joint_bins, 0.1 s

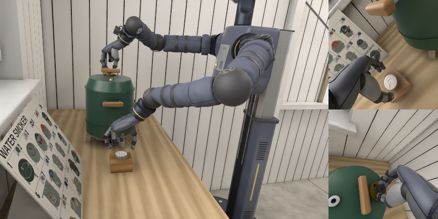R joints 86 15 -75 88 47 -106 88, 610 -50 1079, 0 0 -100, 89 -46 0, 19, tips 15 30 124, 24 64 125, 6 64 125, -10 42 56, -22 42 51. L joints 67 58 -94 110 33 -53 70, 528 236 843, 0 -1 -100, -100 7 0, 66, tips 15 -6 125, 23 -87 125, 6 -87 125, -10 -40 66, -22 -40 59. Torso joints 717. Base. Camera 474 1062 1251, -11 -95 -30, -99 9 8

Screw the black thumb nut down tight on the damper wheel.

128 127 128 126 127 127 131 14 127 121 130 129 132 129 128 132 130 128 128 129 128 128 128 128 128 128 128 128 128 128 174 128 128 128 128 128 128 128 128 128 128 128 128 128 128 128 128 128 128 128
